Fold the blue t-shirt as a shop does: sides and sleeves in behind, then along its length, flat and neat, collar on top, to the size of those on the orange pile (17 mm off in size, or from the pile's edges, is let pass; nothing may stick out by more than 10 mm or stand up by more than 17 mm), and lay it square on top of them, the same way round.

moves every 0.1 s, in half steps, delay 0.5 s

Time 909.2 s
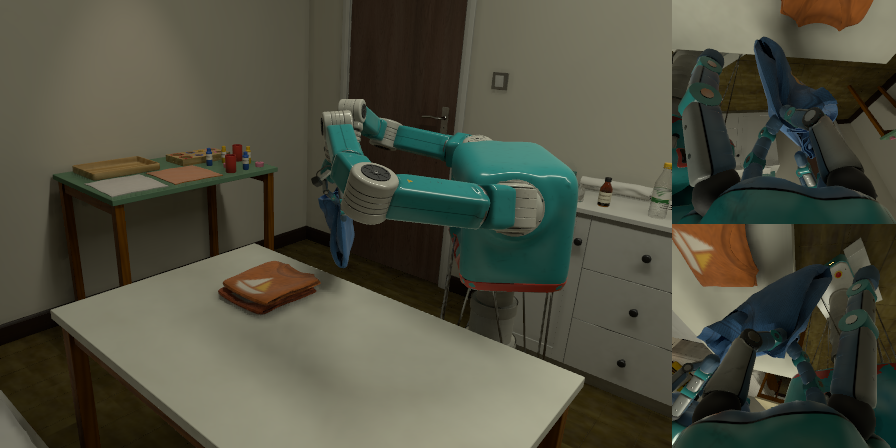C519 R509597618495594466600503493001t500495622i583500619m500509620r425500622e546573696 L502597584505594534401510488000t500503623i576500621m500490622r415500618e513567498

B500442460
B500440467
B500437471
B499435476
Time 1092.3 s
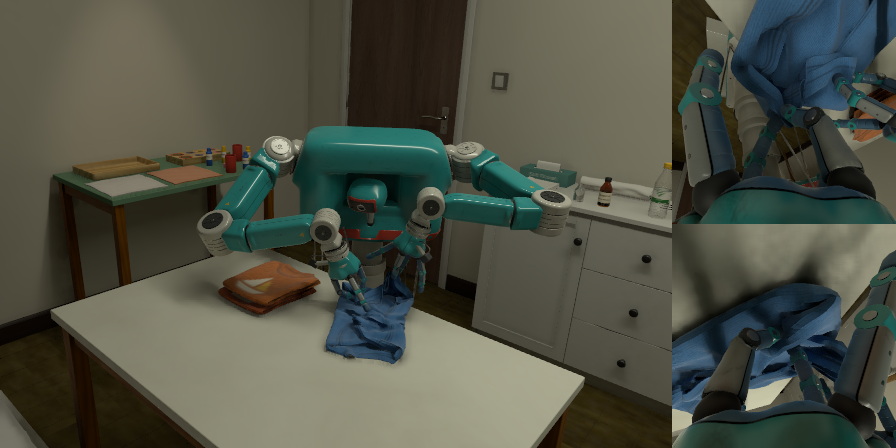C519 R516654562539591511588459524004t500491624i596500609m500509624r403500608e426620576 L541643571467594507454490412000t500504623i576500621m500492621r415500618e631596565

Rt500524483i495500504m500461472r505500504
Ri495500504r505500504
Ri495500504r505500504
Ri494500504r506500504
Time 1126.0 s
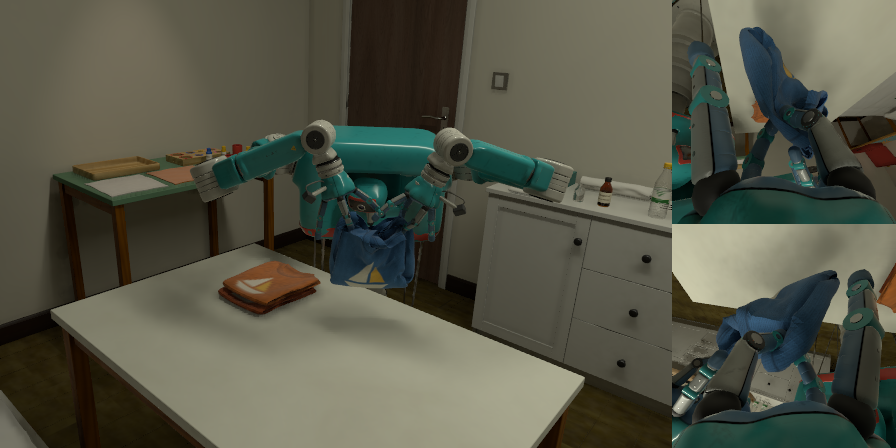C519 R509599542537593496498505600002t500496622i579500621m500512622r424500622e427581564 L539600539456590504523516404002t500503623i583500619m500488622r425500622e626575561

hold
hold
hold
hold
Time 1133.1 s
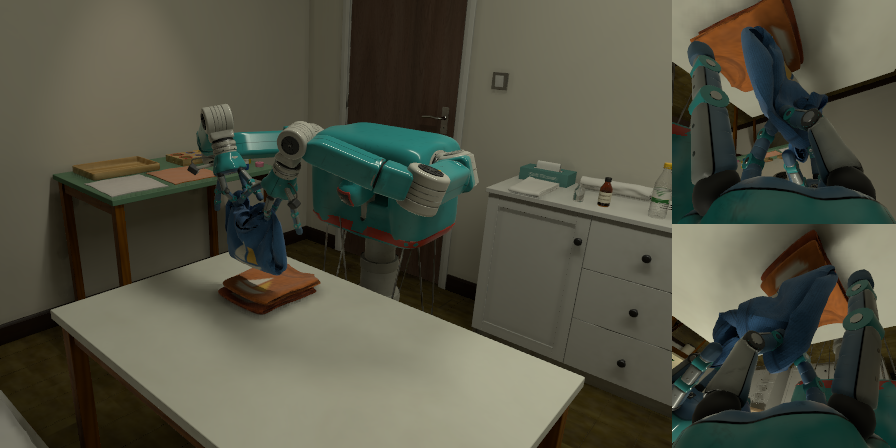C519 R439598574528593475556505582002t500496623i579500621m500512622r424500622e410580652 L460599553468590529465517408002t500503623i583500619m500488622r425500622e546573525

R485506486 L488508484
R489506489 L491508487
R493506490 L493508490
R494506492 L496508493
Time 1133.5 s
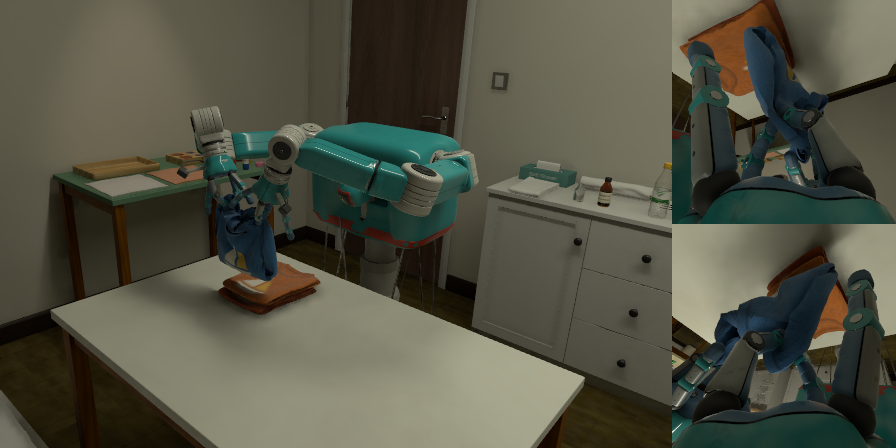C519 R435599569528593475556505583002t500496623i579500621m500512622r424500622e412579649 L456601548468590529465517408002t500503623i583500619m500488622r425500622e543573527

R497508497 L497508497
R499510498 L497510497
R499512498 L498512499
R498512499 L498512499
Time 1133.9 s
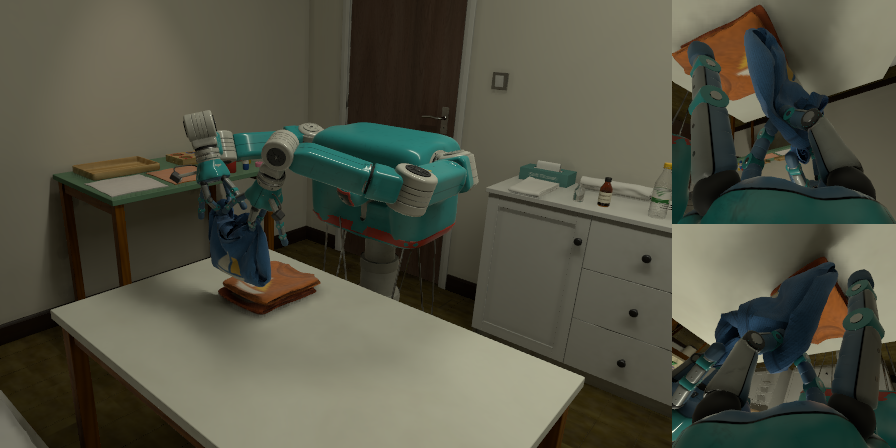C519 R432602565528593475556505582002t500496623i579500621m500512622r424500622e414579646 L453603545468590529465517408002t500503623i583500619m500488622r425500622e540574528

R498512499 L498512499
R500510500 L500512500
R502508501 L504510501
R507508506 L505508504
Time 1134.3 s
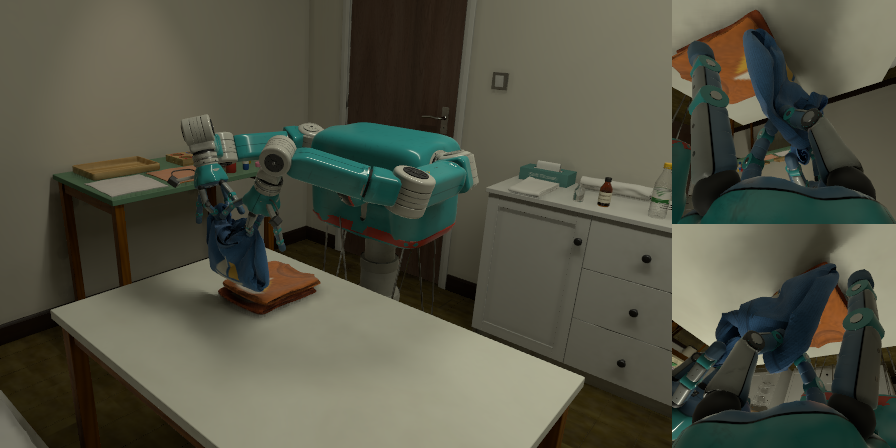C519 R431604564528593475556505582002t500496623i579500621m500512622r424500622e414580645 L452606543468590529465517408002t500503623i583500619m500488622r425500622e540575529

R509508511 L508506508
R512506516 L511504513
R514504516 L514504516
R516506517 L516504517
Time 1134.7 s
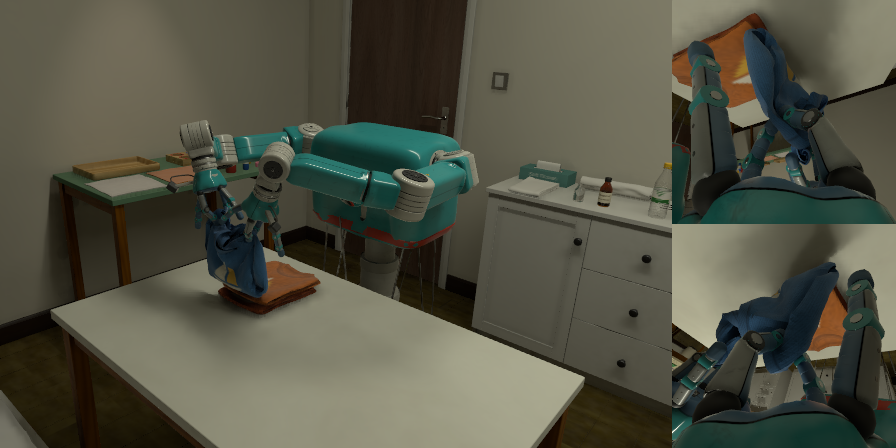C519 R430607563528593475556505582002t500496623i579500621m500512622r424500622e414582646 L451610543468590529465517408002t500503623i583500619m500488622r425500622e539577529

R517506519 L516504517499500502500
R517506519498498501500 L516506517497500503500
R517506519495498503500 L516506517497500503500
R519508520495500505500e487504523 L516506517497500503500
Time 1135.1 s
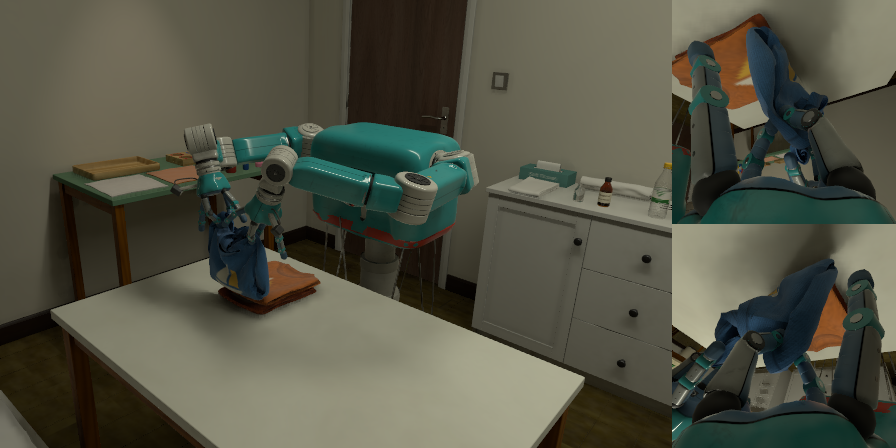C519 R432610565528593475556505582002t500496623i579500621m500512622r424500622e413584647 L453611545467590529465517408002t500503623i583500619m500488622r425500622e541579528

R519508520e490504520 L516506519497500503500
R516504519498500501500 L516504519497500503500
R514504516498498501500 L514504516497500503500
R511504513 L511502513498500501500
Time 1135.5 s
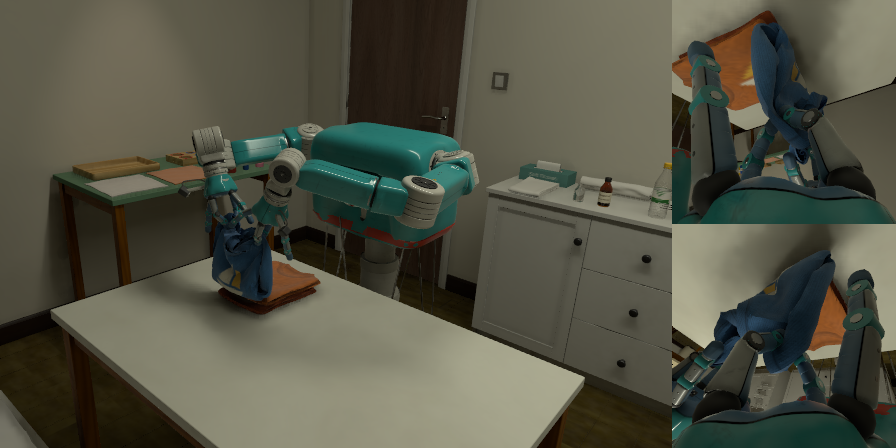C519 R435612569527593474556507583002t500496623i579500621m500512622r424500622e411587651 L456613548466590528465515408002t500503623i583500619m500488622r425500622e545580526

R508500508499500502500 L508500508
R505498505
hold
hold
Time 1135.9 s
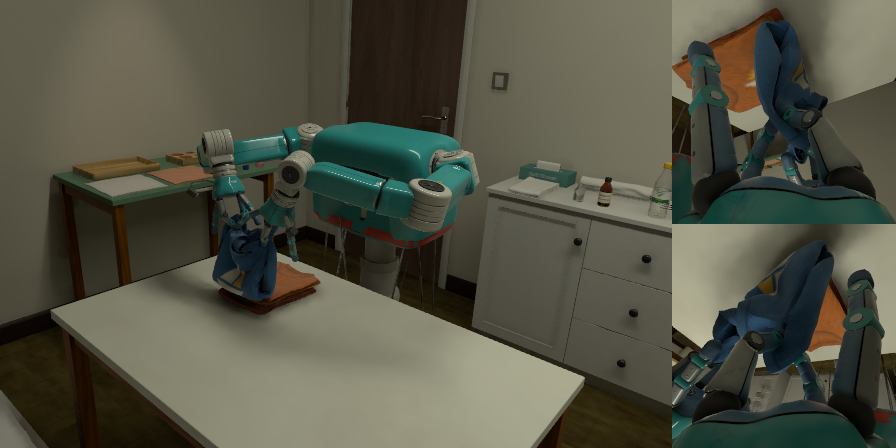C519 R439614573525592471556511582002t500496623i579500621m500512622r424500622e409588655 L459615552464590526465512407001t500503623i583500619m500488622r425500622e548581524

hold
R503498503498500501500 L503498503498500501500
R507498506497500503500 L505498505497500503500
R508498508495500503500 L508498508495500505500
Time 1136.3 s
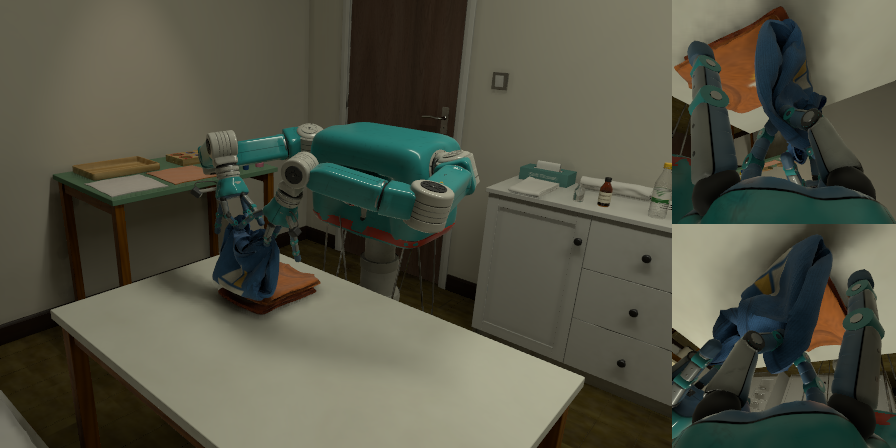C519 R440614574524593471556512582002t500496623i579500621m500512622r424500622e409589656 L460616553463590525465511407001t500503623i583500619m500488622r425500622e549582523

R512500510495500505500 L510500509495502505500
R513502512494500507500 L511502511494502507500
R515502514492500506500 L513502514492500506500
R515502514492500506500 L515502514492500506500
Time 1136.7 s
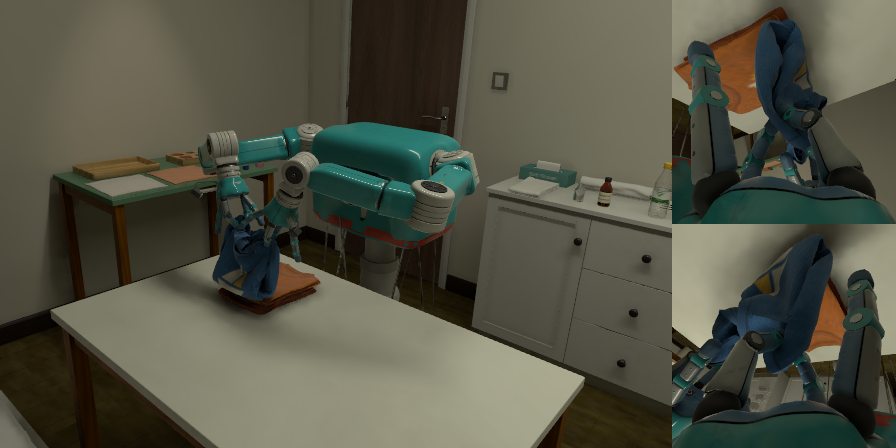C519 R440615575523592470556513582002t500496623i579500621m500512622r424500622e408589657 L461616553463590524465510407001t500503623i583500619m500488622r425500622e550581523

R514504516492500508500 L515504514492500508500
R516506517492500508500 L515506514492500508500
R516506517492500508500 L515504514492500508500
R515506514492500506500 L512504516492500508500
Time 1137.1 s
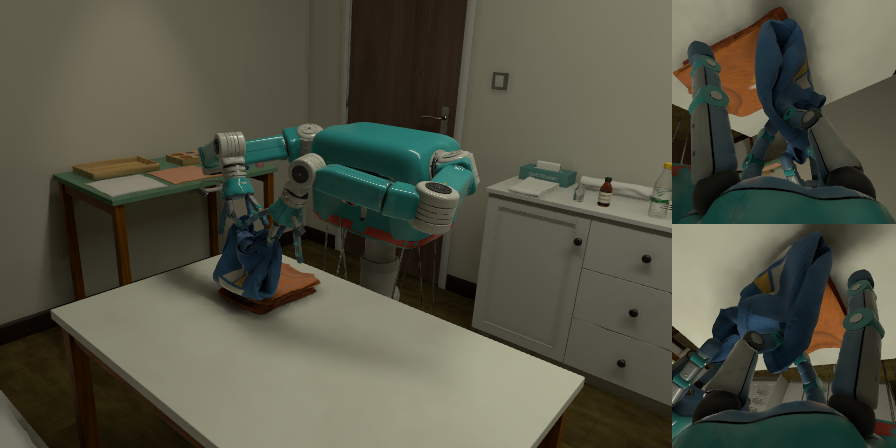C519 R442615577520592466555518581002t500496623i579500621m500512622r424500622e408590659 L462617555459589520464504407001t500503623i583500619m500488622r425500622e552582522

R513504514492498506500 L511504513492500506500
R511504511492498506500 L509504511493500504500
R509504511495500505500 L509502511495500505500
R508504508497500503500 L508502508496500505500
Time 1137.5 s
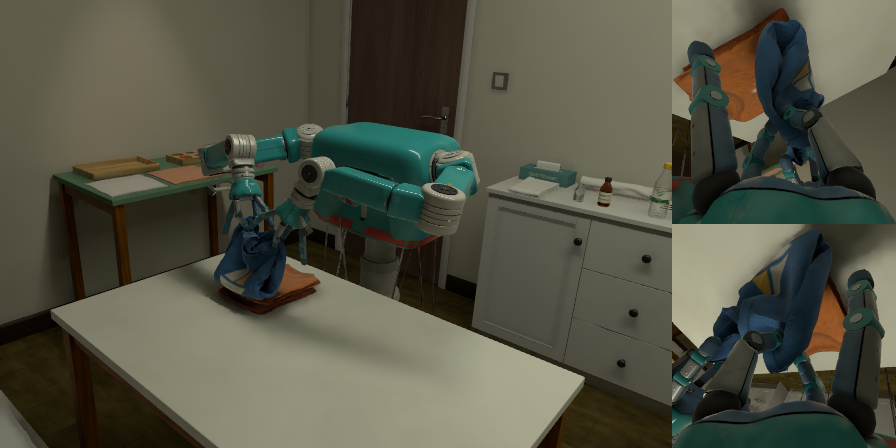C519 R445617580514590460554527580002t500496623i579500621m500511622r424500622e406592662 L465618558454588515464497407001t500503623i583500619m500488622r425500622e555582521

R505502505497500503500 L505500505497500503500
R503498505
L501498502
hold
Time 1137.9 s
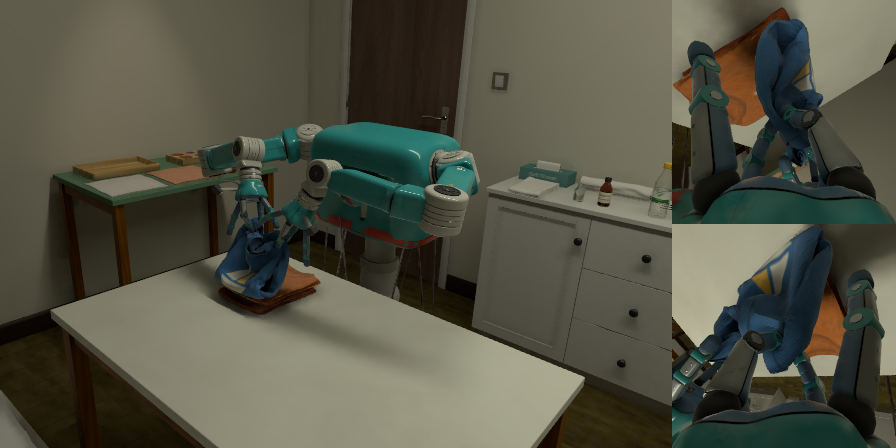C519 R448619582510589455552534578002t500496623i579500621m500511622r424500622e406593665 L467620561450586509464489407001t500503623i583500619m500488622r425500622e557583521

hold
hold
hold
R502498501
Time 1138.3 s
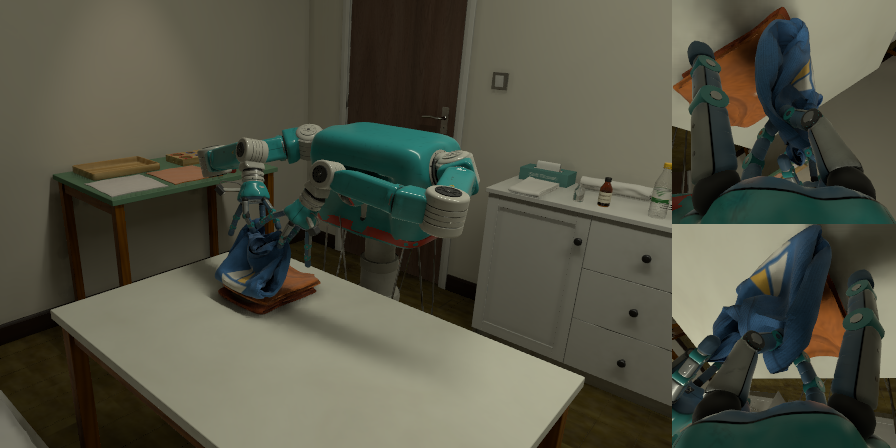C519 R448619583509588453552536577002t500496623i579500621m500511622r424500622e405594666 L468620561448585508465487407001t500503623i583500619m500488622r425500622e558583520

hold
hold
hold
hold
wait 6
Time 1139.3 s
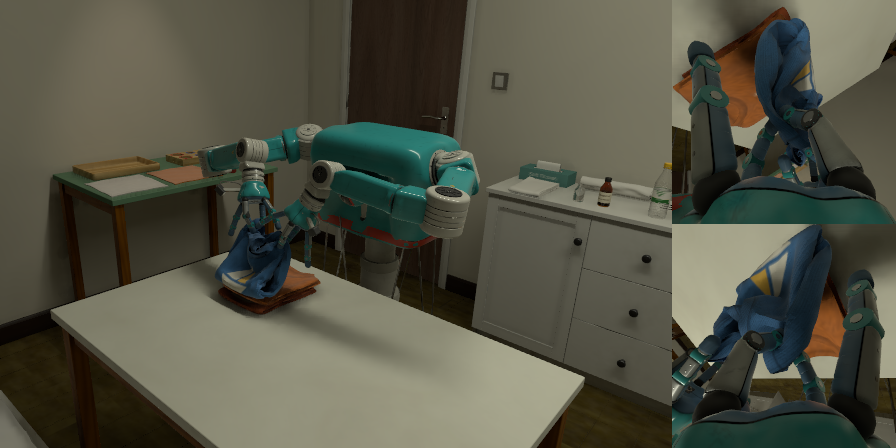C519 R448619583509588453552536577002t500496623i579500621m500511622r424500622e405594666 L468620561448585508465487407001t500503623i583500619m500488622r425500622e558583520

hold
hold
hold
hold
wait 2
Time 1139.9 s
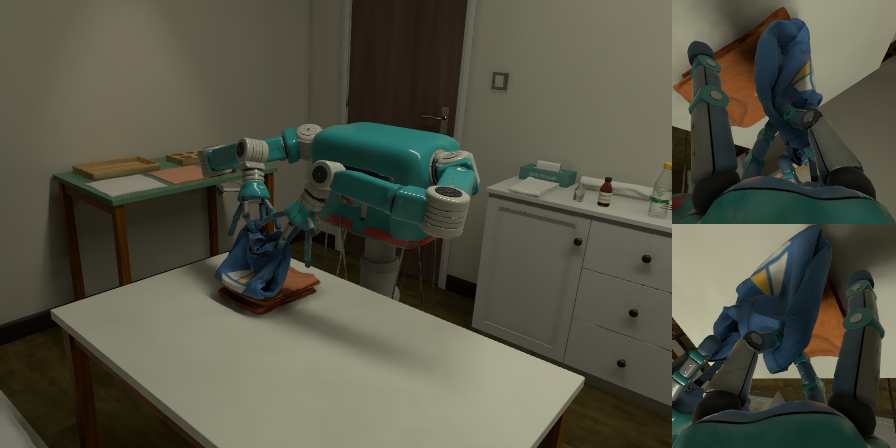C519 R448619583509588453552536577002t500496623i579500621m500511622r424500622e405594666 L468620561448585508465487407001t500503623i583500619m500488622r425500622e558583520

hold
hold
hold
hold
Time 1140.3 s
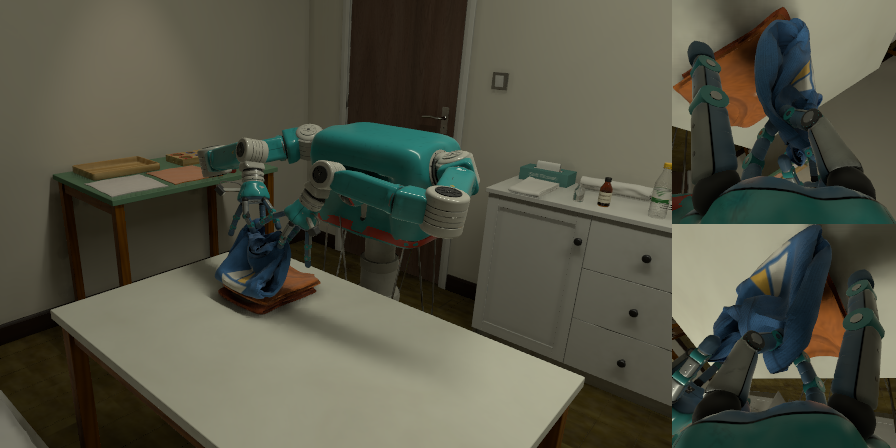C519 R448619583509588453552536577002t500496623i579500621m500511622r424500622e405594666 L468620561448585508465487407001t500503623i583500619m500488622r425500622e558583520

hold
hold
hold
hold
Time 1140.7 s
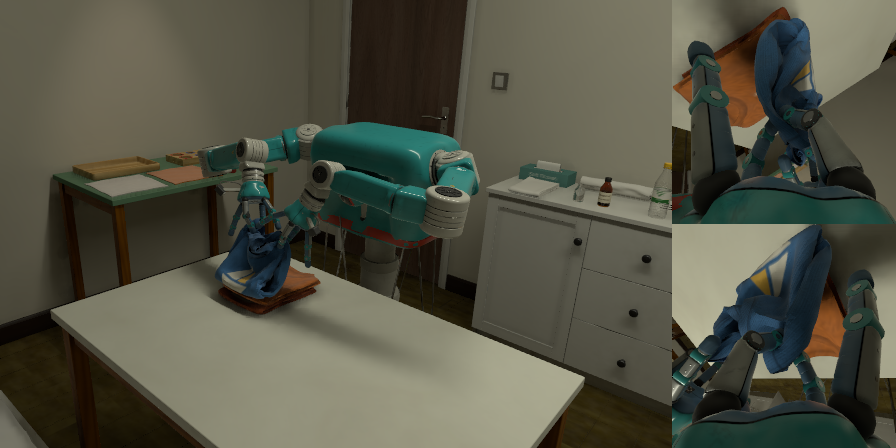C519 R448619583509588453552536577002t500496623i579500621m500511622r424500622e405594666 L468620561448585508465487407001t500503623i583500619m500488622r425500622e558583520

hold
hold
hold
hold
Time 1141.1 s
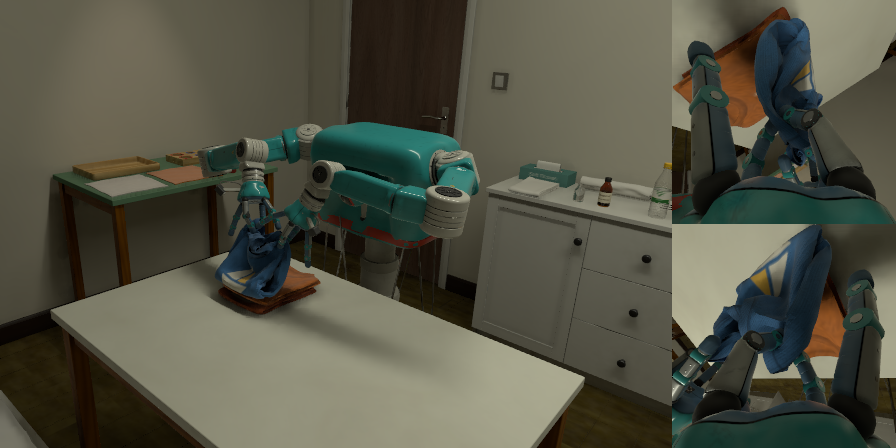C519 R448619583509588453552536577002t500496623i579500621m500511622r424500622e405594666 L468620561448585508465487407001t500503623i583500619m500488622r425500622e558583520

hold
hold
hold
hold
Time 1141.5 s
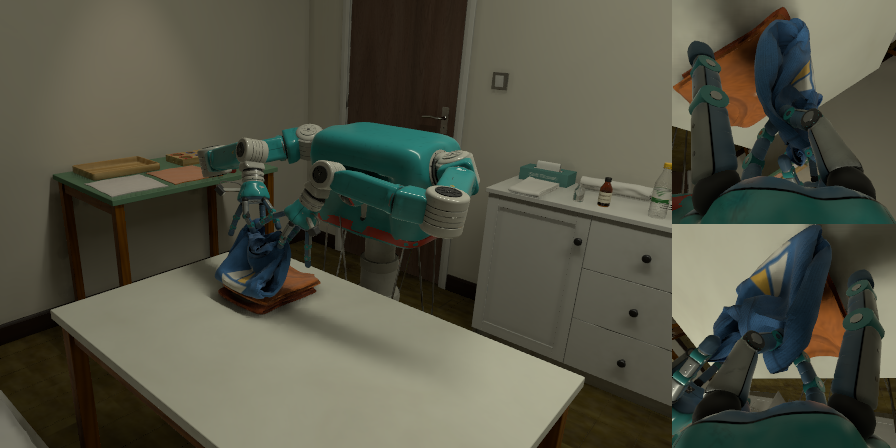C519 R448619583509588453552536577002t500496623i579500621m500511622r424500622e405594666 L468620561448585508465487407001t500503623i583500619m500488622r425500622e558583520

hold
hold
hold
hold
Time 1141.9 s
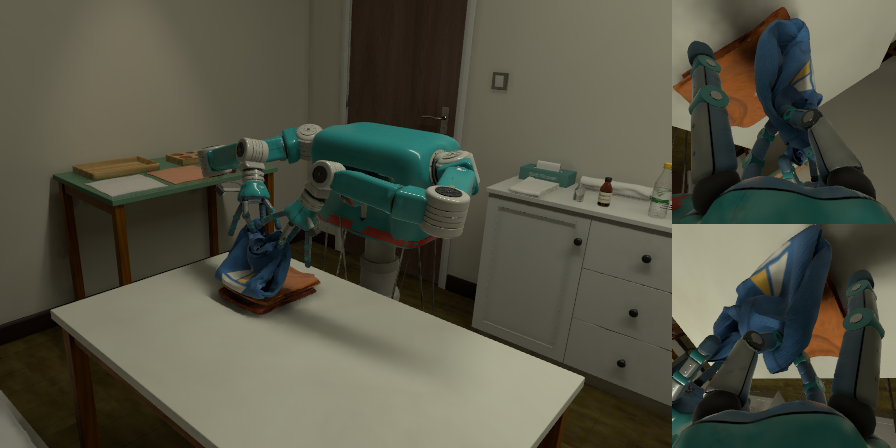C519 R448619583509588453552536577002t500496623i579500621m500511622r424500622e405594666 L468620561448585508465487407001t500503623i583500619m500488622r425500622e558583520

hold
hold
hold
hold
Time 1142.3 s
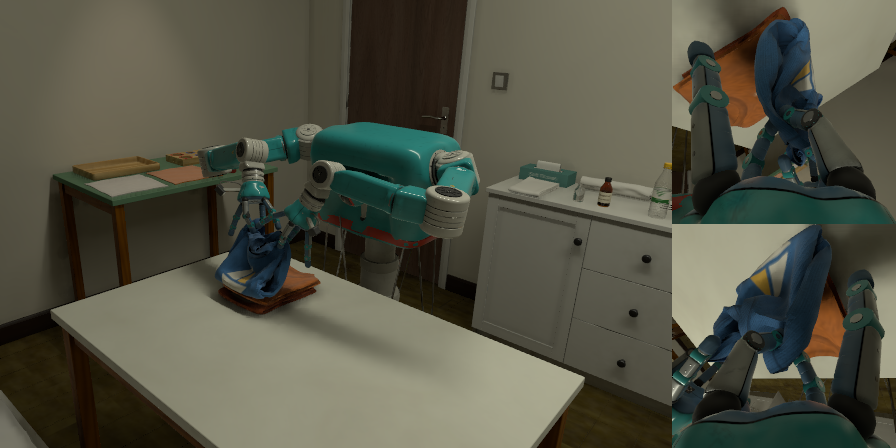C519 R448619583509588453552536577002t500496623i579500621m500511622r424500622e405594666 L468620561448585508465487407001t500503623i583500619m500488622r425500622e558583520

hold
R500494500 L500492500
R497490497501500498500 L497490497501500498500
R494486492503500497500 L496486493502500499500
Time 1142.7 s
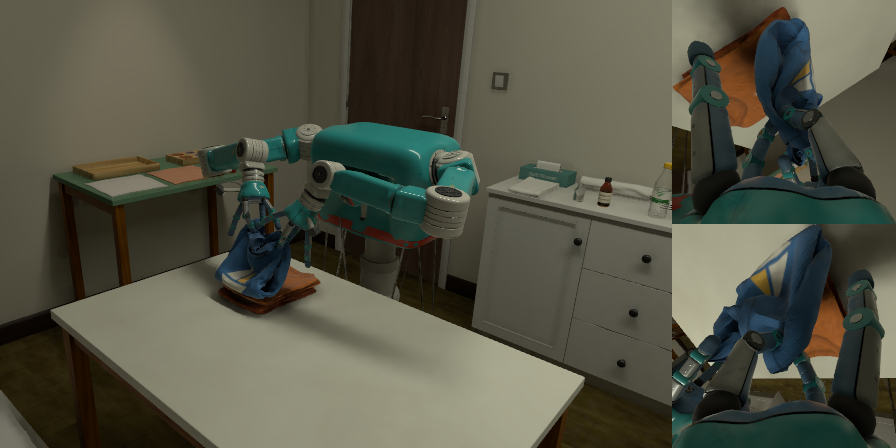C519 R448619583509588453552536577002t500496623i579500621m500511622r424500622e405594666 L468620561448585508465487407001t500503623i583500619m500488622r425500622e558583520

R493484490 L494482492503502497500
R489480487502500499500 L491480487503500497500
R487478486505500497500 L489478489505500497500
R485478486505500495500 L489476487505500495500
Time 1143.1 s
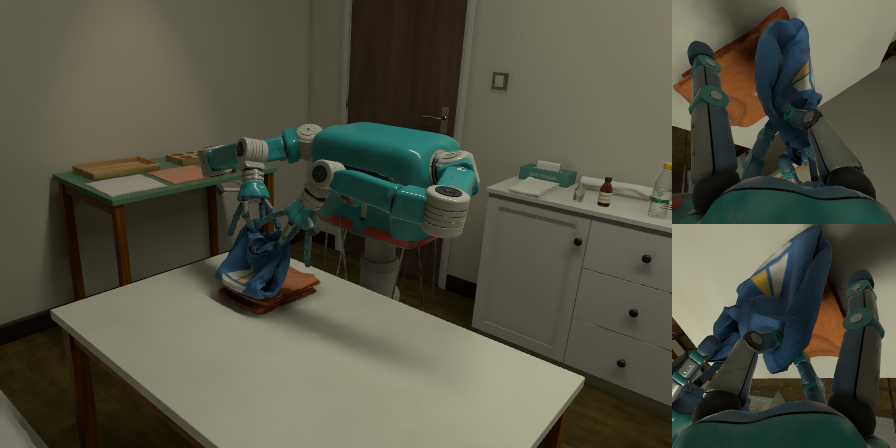C519 R448619583509588453552536577002t500496623i579500621m500511622r424500622e405594666 L468620561449585508465488407001t500503623i583500619m500488622r425500622e558583520

R486476484505500495500 L488474484505500495500
R484476483505500495500 L486474484505500495500
R486476482505500495500 L488476484505500495500
R486476482505500495500 L488476484505500495500
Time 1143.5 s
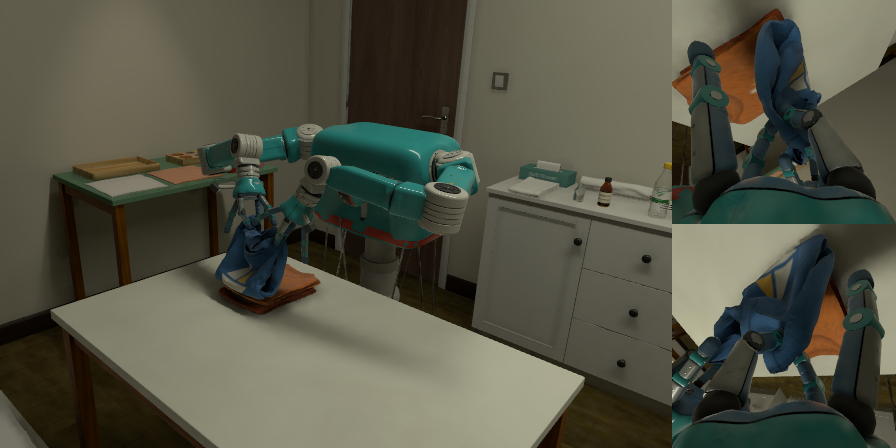C519 R446616580511589456553533578002t500496623i579500621m500511622r424500622e406592664 L466617559451586510464491407001t500503623i583500619m500488622r425500622e556582521

R484476483505500497500 L486474484505500495500
R484474483503502497500 L486472484505500497500
R484474483504502495500 L488474484505500497500
R486476482505500495500 L488476484504500495500
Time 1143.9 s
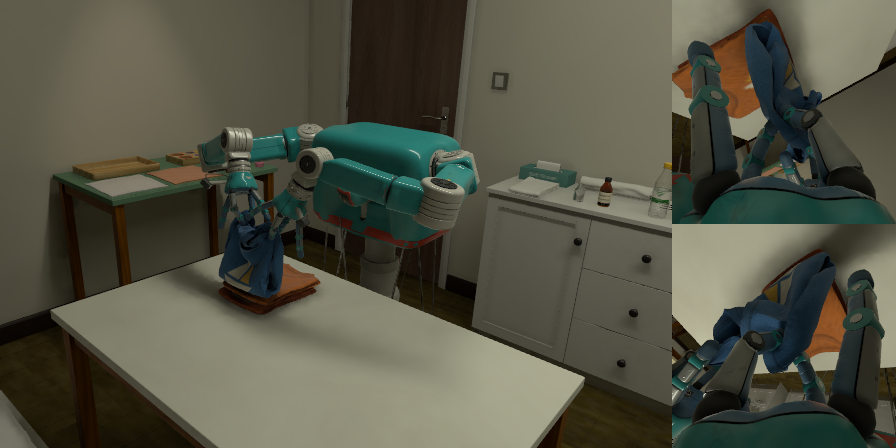C519 R442611576515590460554527580002t500496623i579500621m500511622r424500622e407589661 L463612555454588514464496407002t500503623i583500619m500488622r425500622e554579521

R486478482505500495500 L486478484504500495500
R485484486505500497500 L487484486505500495500
R487490486505500497500 L489490487505500495500
R489494487503500497500 L489494487503500497500
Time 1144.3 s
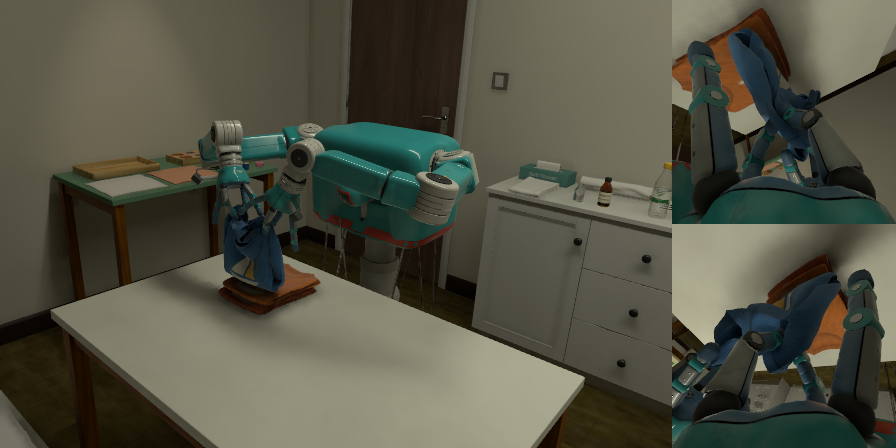C519 R439607573517591463555522581002t500496623i579500621m500511622r424500622e408585657 L460607552457588518464501407002t500503623i583500619m500488622r425500622e551577523

R487496486502500499500 L489496487502500499500
R489498489502500499500 L493496490502500499500
R494498492502500499500 L494498492502500499500
R495500496 L495502495502500499500
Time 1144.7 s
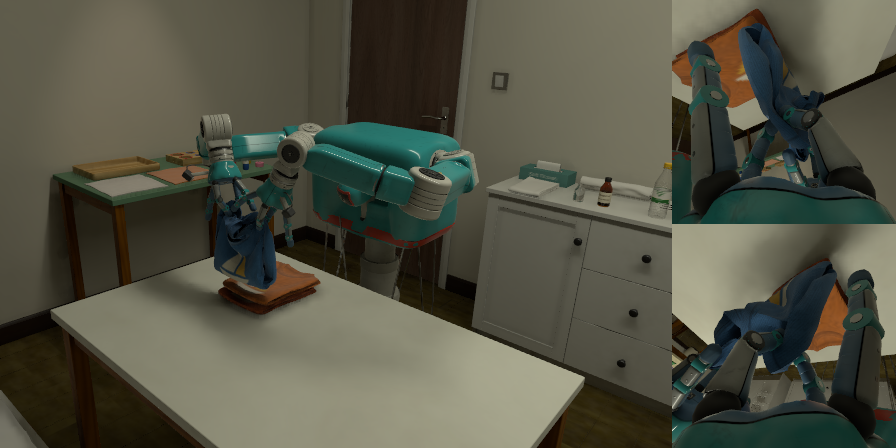C519 R436603569521592467555517582002t500496623i579500621m500511622r424500622e410582652 L457604548460589521464506407002t500503623i583500619m500488622r425500622e547575525

R496506499 L498506499
R500514500 L500512500
R502516501 L500516500
R502516501 L502516501
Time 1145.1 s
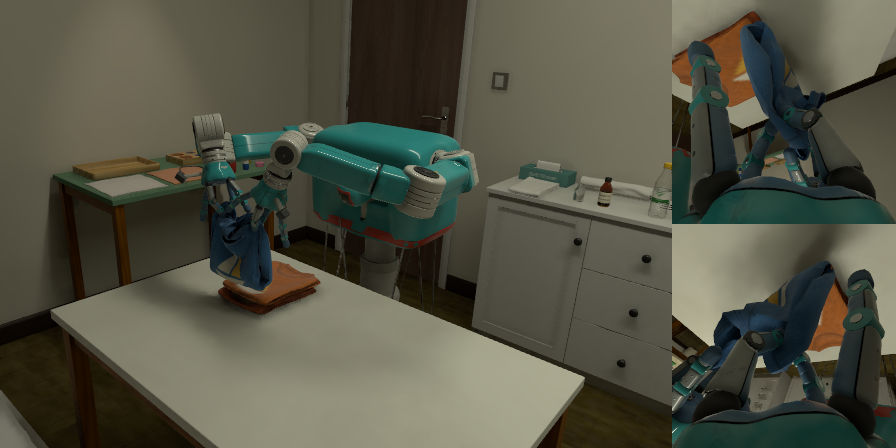C519 R433603565523592470555513582002t500496623i579500621m500511622r424500622e412581649 L454603545462590524464509407002t500503623i583500619m500488622r425500622e544574526

R501514502 L503514503
R506512508 L507512506498500501500
R513510514498500501500 L511510513
R517508519 L516508519498500501500
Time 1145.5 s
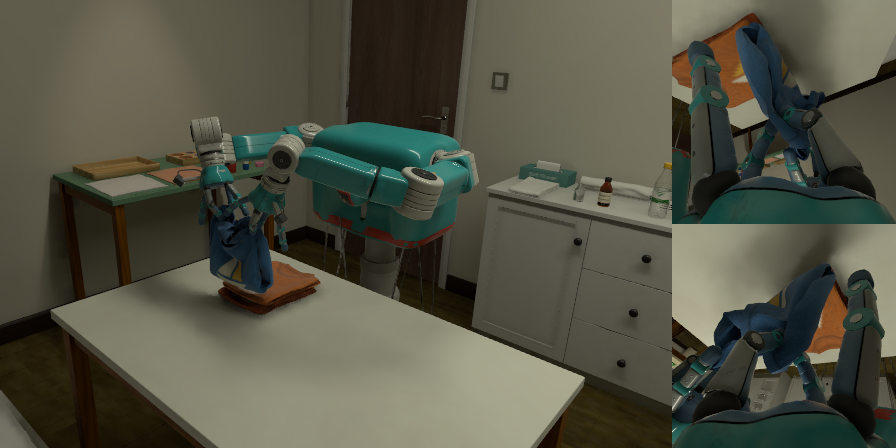C519 R433605565523592470555513582002t500496623i579500621m500511622r424500622e412582648 L453606544463590525464510407002t500503623i583500619m500488622r425500622e544575526

R519506522497500503500 L517506519497500503500
R519506522495500503500 L517506519496500505500
R519508522495500503500 L519508522495500505500
R521508522495500505500 L518508524495500505500
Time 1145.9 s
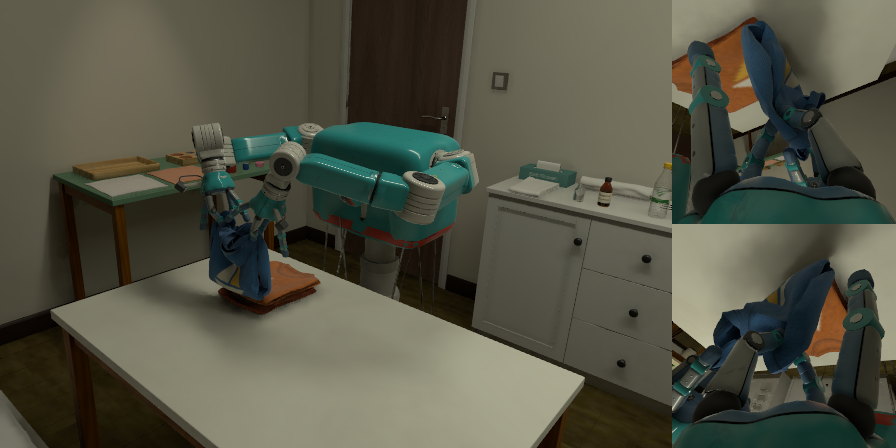C519 R433609565523592470555513582002t500496623i579500621m500511622r424500622e412584649 L454609545462590524464509407002t500503623i583500619m500488622r425500622e545578526

R522510525494500507500 L521508522495500505500
R522508525494500507500 L521508522494500507500
R522508525495498505500 L520508524492500506500
R520510524493498504500 L520510524492500506500
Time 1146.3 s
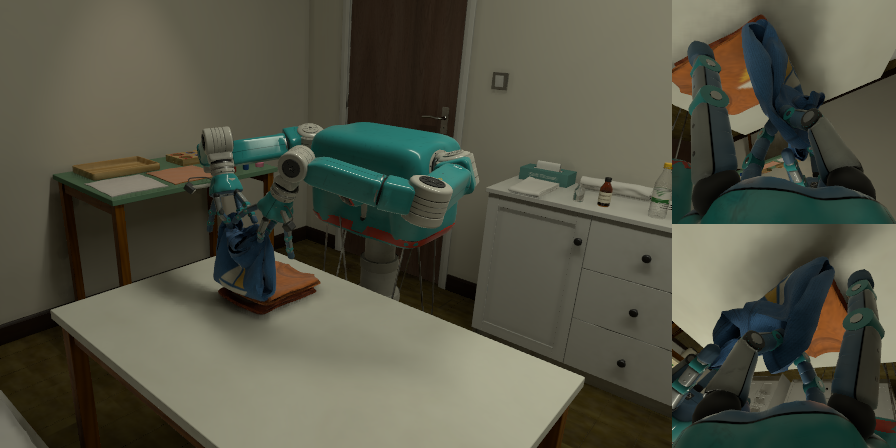C519 R437611570521592467555517581002t500496623i579500621m500511622r424500622e410587654 L458612549460589521464506407002t500503623i583500619m500488622r425500622e548579524

R518510524492500506500 L519510522494500507500
R521510522494500507500e493504519 L519510522495500505500
R521510520494500507500 L519510522493502504500
R517508519495500505500 L517510521492502506500
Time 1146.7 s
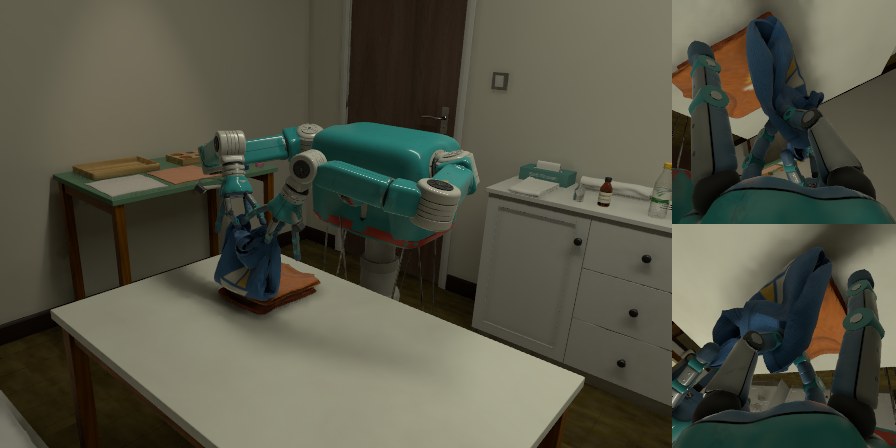C519 R441614575517591462555523580002t500496623i579500621m500511622r424500622e408589658 L462614554456588517464500407001t500503623i583500619m500488622r425500622e552580522

R516508519495500505500 L516508519494500507500
R514508516495498505500 L515506514495500505500
R513506514495498503500 L511504513497500503500
R509504511497500503500 L509504511497500503500
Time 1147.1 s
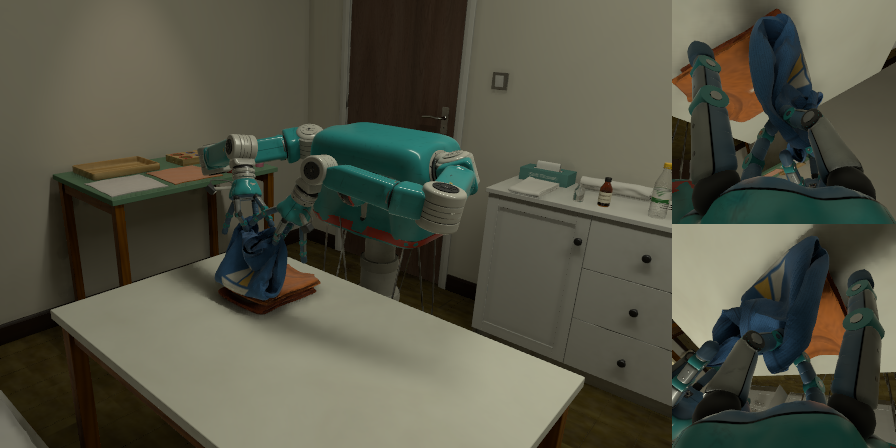C519 R445617579512590458553530579002t500496623i579500621m500511622r424500622e406591663 L466617558452587512464494407001t500503623i583500619m500488622r425500622e556581521

R506502508 L506502508
R505498505498500501500 L505500505
hold
hold
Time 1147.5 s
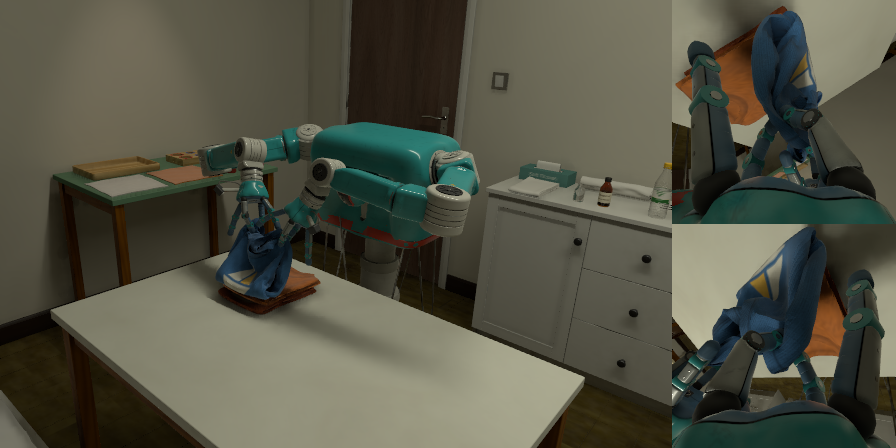C519 R448619582509588454552535578002t500496623i579500621m500511622r424500622e405593666 L469619562449585508464488407001t500503623i583500619m500488622r425500622e558583520

hold
hold
hold
hold
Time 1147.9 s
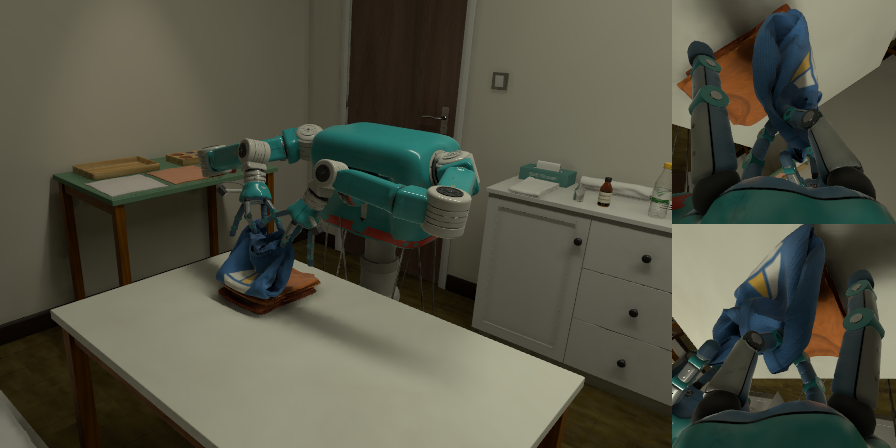C519 R449620584508588452551537577002t500496623i579500621m500511622r424500622e405594667 L470620563448585508464486408001t500503623i583500619m500488622r425500622e558583520

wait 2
R503500503 L501498502498500501500
R505502505498500501500 L505502505497500503500
R508504508497500503500 L508504508497500503500
R509506511496500505500 L509506511495500503500
R509510513495500505500 L509510511493500504500
R511512513495500505500 L511512513494500507500
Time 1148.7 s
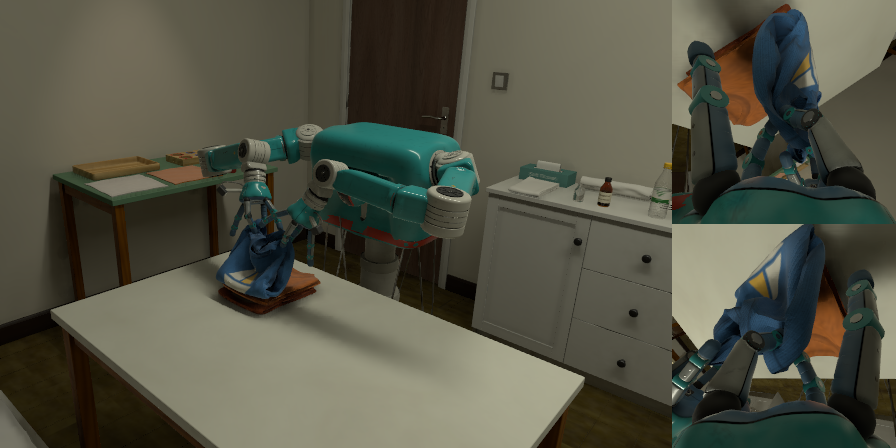C519 R449620584508587452551537577002t500496623i579500621m500511622r424500622e405594667 L470620563448585508464487407001t500503623i583500619m500488622r425500622e558583520

R513512514494500507500 L511514513494500507500
R513512514492500506500 L513514514492500506500
R512514516492500506500 L512514516492500506500
R512514516494500507500 L511514513492500506500
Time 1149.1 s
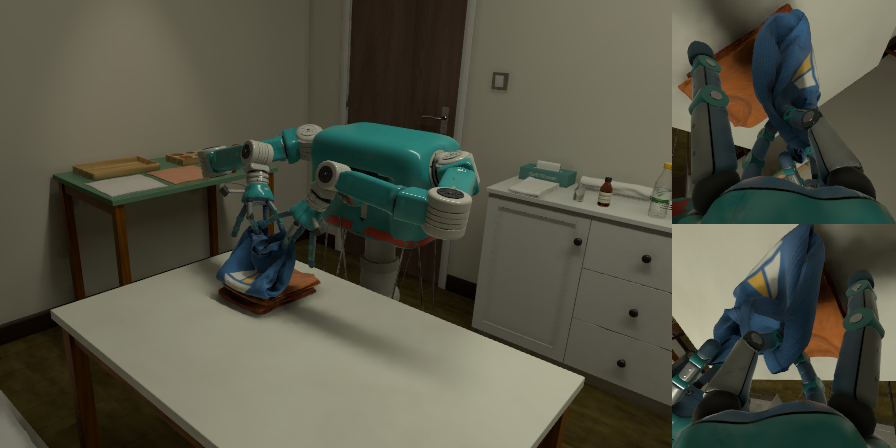C519 R450621585506587451551540576002t500496623i579500621m500511622r424500622e405595668 L471622564446584505465483408001t500503623i583500619m500488622r425500622e559584520

R511514513494500507500 L511514511492500506500e499510502
R511514513492498506500 L511514513492500506500e500510500
R510516515492498506500 L509514513492500506500e500512500
R511514513494500507500 L509514511494500507500
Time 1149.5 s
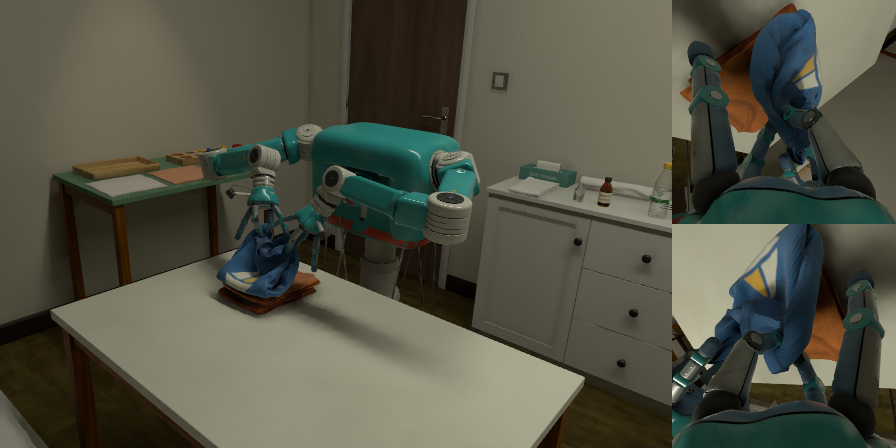C519 R452624587502584446549546574002t500496623i579500621m500511622r424500622e405597670 L473625567442582501466477409001t500503623i583500619m500488622r425500622e559587520

R511514511494500507500 L509516511494500507500
R511516511492500506500 L509516511492500506500
R509516513493500504500 L509514513492500506500
R509514511495500505500 L507514510493500504500
